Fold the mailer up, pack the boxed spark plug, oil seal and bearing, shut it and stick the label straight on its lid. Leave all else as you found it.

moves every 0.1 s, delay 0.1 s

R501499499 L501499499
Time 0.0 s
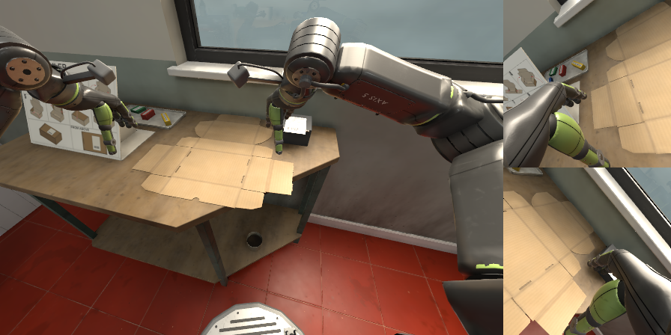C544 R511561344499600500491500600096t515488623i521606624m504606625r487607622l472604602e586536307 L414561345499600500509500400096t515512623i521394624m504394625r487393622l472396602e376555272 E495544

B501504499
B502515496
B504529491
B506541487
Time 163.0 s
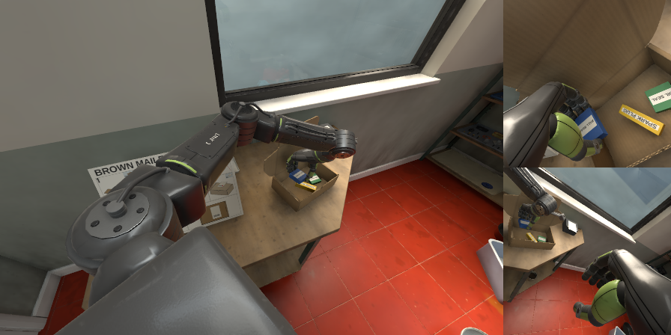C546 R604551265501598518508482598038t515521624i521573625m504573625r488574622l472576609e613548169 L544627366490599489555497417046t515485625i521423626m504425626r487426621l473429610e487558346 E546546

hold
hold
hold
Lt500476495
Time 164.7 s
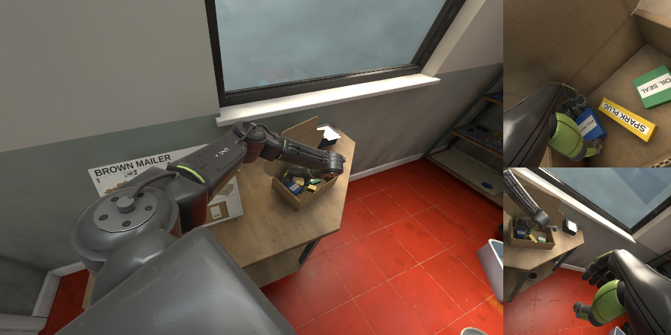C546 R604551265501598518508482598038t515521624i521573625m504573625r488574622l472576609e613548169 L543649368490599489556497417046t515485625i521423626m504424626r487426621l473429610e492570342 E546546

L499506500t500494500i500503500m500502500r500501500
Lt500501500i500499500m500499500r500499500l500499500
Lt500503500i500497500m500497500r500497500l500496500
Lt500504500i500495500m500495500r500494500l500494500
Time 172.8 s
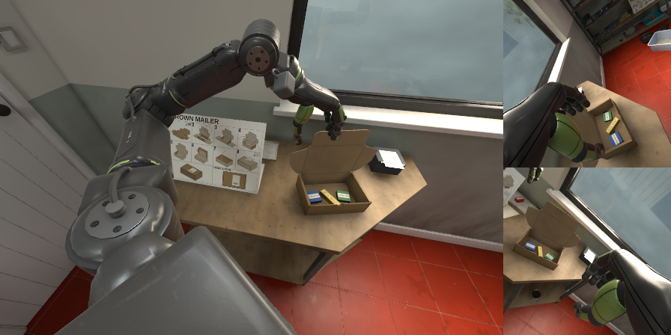C546 R604551265501598518508482598038t515521624i521573625m504573625r488574622l472576609e609548168 L534560335517599501402517493063t515492625i521414626m504414625r488414622l472411609e437551350 E546546

B529441584
B529442584
B528442583
B528443581
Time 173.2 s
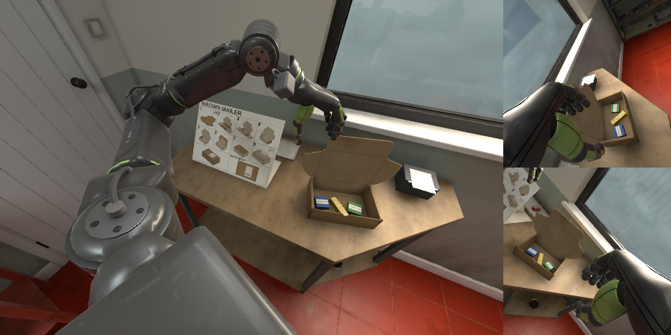C546 R604551265501598518508482598038t515521624i521573625m504573625r488574622l472576609e608548168 L534560335517599501402517493063t515492625i521414626m504414625r488414622l472411609e437551350 E546546

B527446577
B525448575
B524450572
B522453567
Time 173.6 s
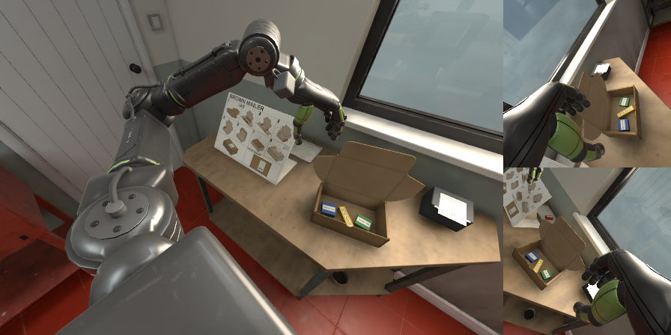C546 R604551265501598518508482598038t515521624i521573625m504573625r488574622l472576609e609548168 L534560335517599501402517493063t515492625i521414626m504414625r488414622l472411609e436551350 E546546

B520456562
B518460556
B517464551
B515469544
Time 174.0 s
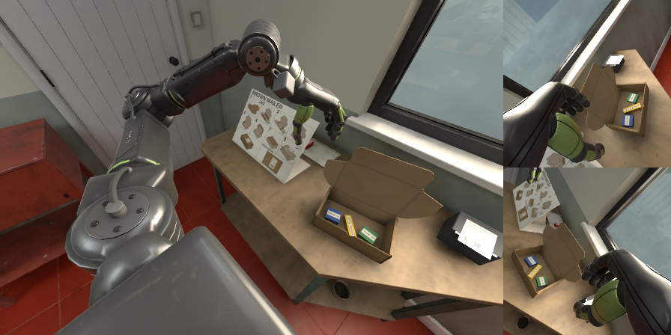C546 R604551265501598518508482598038t515521624i521573625m504573625r488574622l472576609e610548169 L534560335517599501402517493063t515492625i521414626m504414625r488414622l472411609e436551349 E546546

B512473538
B509478531
B507483523
B505489515
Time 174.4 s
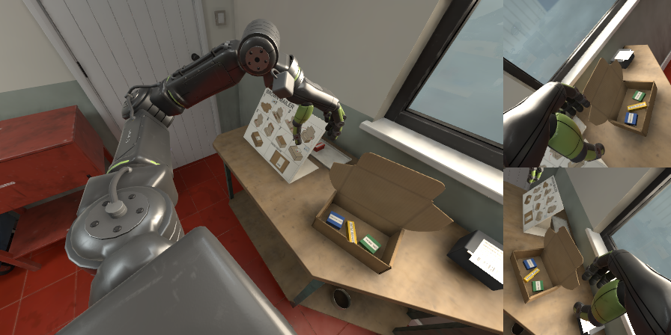C546 R604551265501598518508482598038t515521624i521573625m504573625r488574622l472576609e611548169 L534560335517599501402517493063t515492625i521414626m504414625r488414622l472411609e435551347 E546546

B502494508
hold
hold
hold
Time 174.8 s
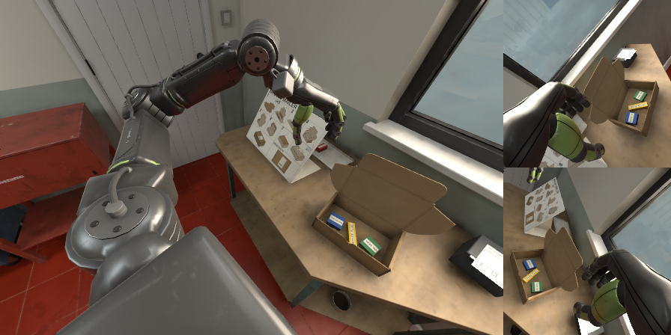C546 R604551265501598518508482598038t515521624i521573625m504573625r488574622l472576609e613548169 L534560335517599501402517493063t515492625i521414626m504414625r488414622l472411609e435551346 E546546

hold
hold
hold
hold
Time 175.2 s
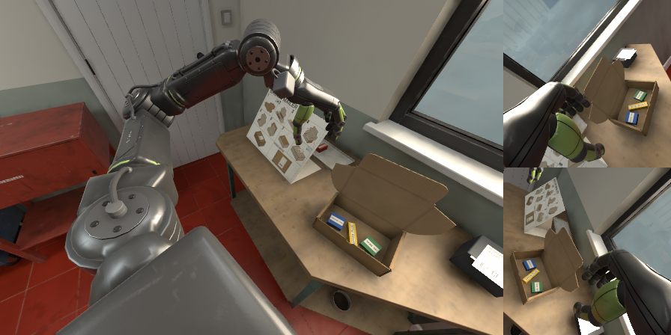C546 R604551265501598518508482598038t515521624i521573625m504573625r488574622l472576609e613548169 L534560335517599501402517493063t515492625i521414626m504414625r488414622l472411609e436551347 E546546

hold
E498500
E482499
E453498
E418496
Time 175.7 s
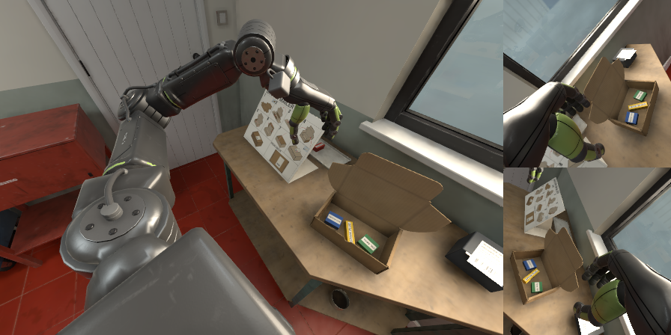C546 R603551269501598518504482598038t515521624i521573625m504573625r488574622l472576609e616548174 L530560336517599502402517489063t515492625i521414626m504414625r488414622l472411609e431551344 E544546

E390494
E376493
E379494
E399495
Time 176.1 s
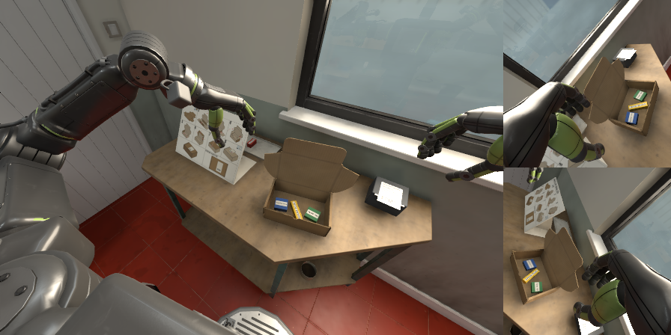C544 R574551311493598516460482590038t515521624i521573625m504573625r488574622l472576609e628549232 L479560340514599509417517447063t515492625i521414626m504414625r488414622l472411609e387551303 E517544

E432497
hold
hold
hold
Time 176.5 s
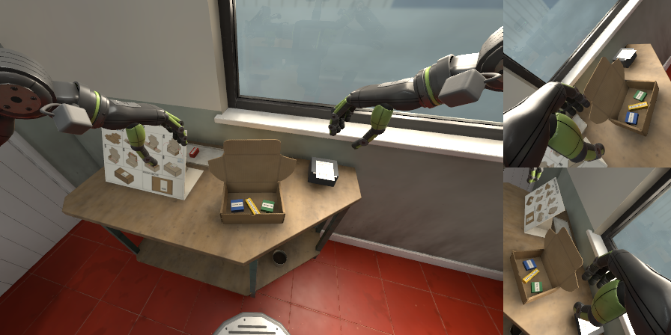C543 R546552330488598513436482574038t515521624i521573625m504573625r488574622l472576609e621549270 L447561330511599513436517425063t515492625i521414626m504414625r488414622l472411609e370551268 E500544

hold
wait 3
R500501499 L500501499
R500505499e500506500 L500505499e500507501
R500511499e500513501 L500511499e500513501
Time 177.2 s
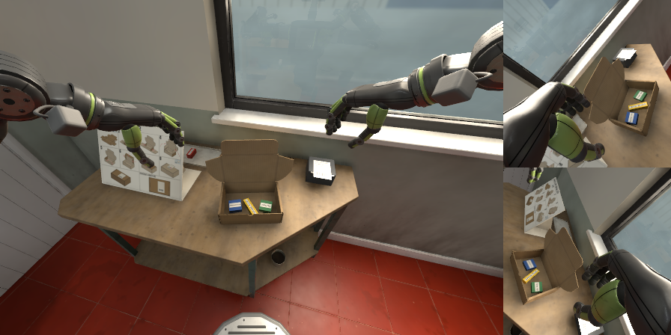C543 R546552331488598513435482574038t515521624i521573625m504573625r488574622l472576609e621549271 L446561329511599513436517425063t515492625i521414626m504414625r488414622l472411609e370552267 E500544

R500516499e500518500 L500517498e500517500
R500521499e500520499 L500521499e500520499
R500526498e501525499 L500525499e500524499
R500522498e500522500 L500522499e500522500
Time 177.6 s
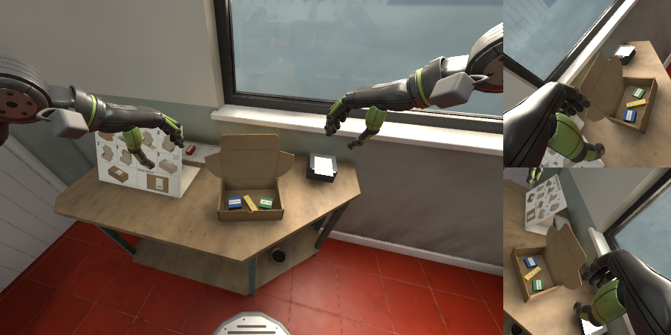C543 R546553331488598513435482574038t515521624i521573625m504573625r488574622l472576609e621549270 L446562329511599513436517425063t515492625i521414626m504414625r488414622l472411609e369552266 E500544

R500518499e500518500 L500518499e500518500
R500516500e500517500 L500516499e500517500
R500516499e500518501 L500516499e500517501
R500516499e500518501 L500516499e500518501
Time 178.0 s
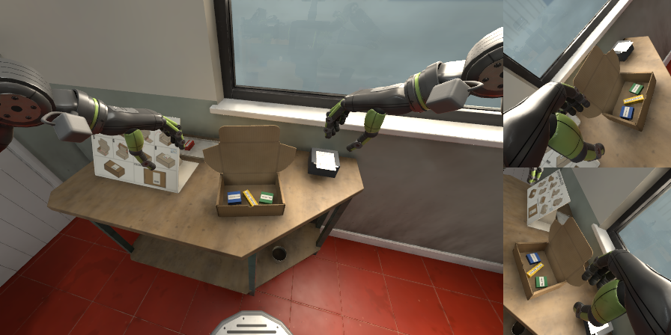C543 R546554331488598513435482574038t515521624i521573625m504573625r488574622l472576609e621550270 L446563330511599513436517425063t515492625i521414626m504414625r488414622l472411609e369552266 E500544

R500515499e500517501 L501515498e500517501
R500514499e500515500 L501514499e500516501
R500515499e500515500 L500515499e500516500
R500515499e500516500 L500515499e500516500
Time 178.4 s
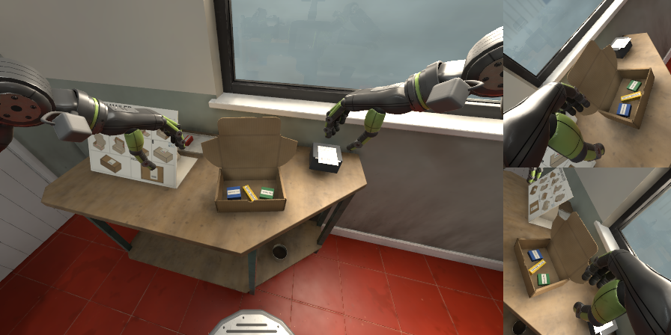C543 R546554331488598513435482574038t515521624i521573625m504573625r488574622l472576609e621550271 L447563330511599513437517425063t515492625i521414626m504414625r488414622l472411609e369552267 E500544

R500515499e500516500 L500515499e500515500
R500514499e500516500 L500514499e500515500
R500516499e500517500 L500516499e500517500
R500517498e500518500 L500518499e500519500
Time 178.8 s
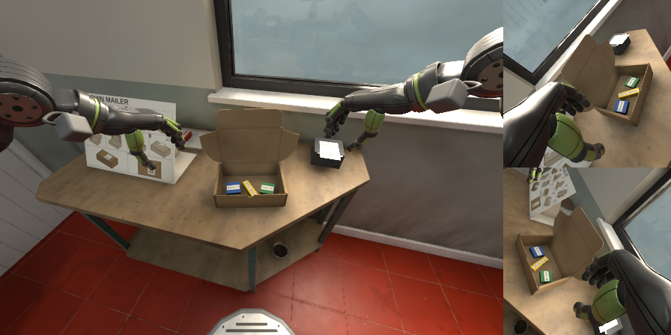C543 R546554331488598513435482574038t515521624i521573625m504573625r488574622l472576609e621550271 L447563330511599513436517425063t515492625i521414626m504414625r488414622l472411609e369552267 E500544

R500516498e500518500 L500516499e500518500
R500515499e500516500 L500515498e500516500
R500516499e500516500 L500516499e500516500
R500515499e500517500 L500515499e500517500
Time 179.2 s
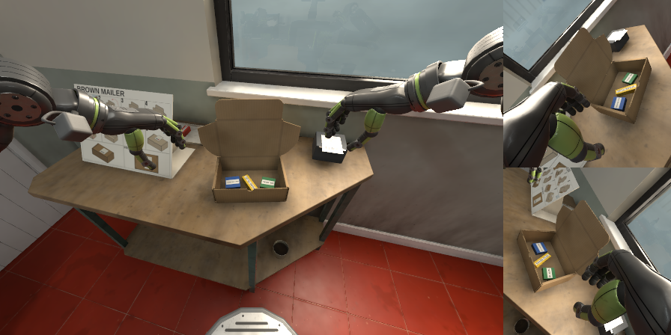C543 R546554331488598513435482574038t515521624i521573625m504573625r488574622l472576609e621550271 L447563330511599513436517425063t515492625i521414626m504414625r488414622l472411609e369552267 E500544

R500516499e500517500 L500515499e500517500
R500514499e500516501 L500514499e500516501
R500510499e499514502 L500510499e500514502
Re499508502 L500504499e500509503
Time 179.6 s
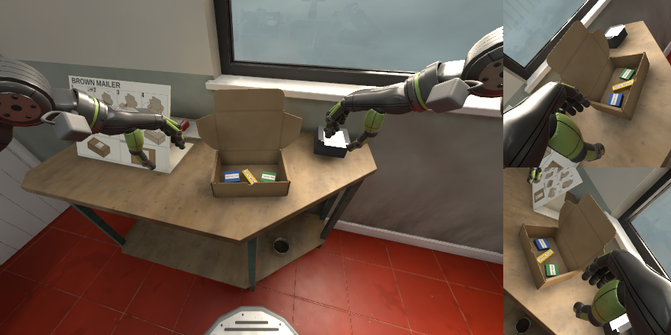C543 R546554331488598513435482574038t515521624i521573625m504573625r488574622l472576609e621550271 L447563330511599513436517425063t515492625i521414626m504414625r488414622l472411609e369553267 E500544

hold
hold
hold
hold
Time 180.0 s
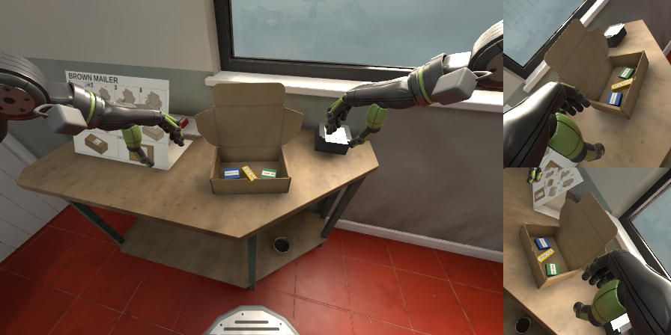C543 R545551331488598513435482574038t515521624i521573625m504573625r488574622l472576609e621549271 L447561330511599513436517425063t515492625i521414626m504414625r488414622l472411609e370552267 E500544

R477499509506508503500
R453499518513516506500
R441499521516519507500
R441498521516519507500
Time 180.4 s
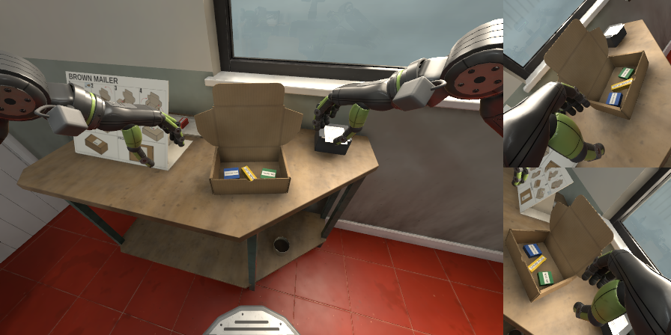C543 R536552335486596523445473579038t514521624i521573625m504573625r488574622l472576609e617549277 L446561330511599513436517425063t515492625i521414626m504414625r488414622l472411609e369552268 E500544

R444496521517518508500
R448493520518516508500
R458487517520513508500
R468479515522511508500
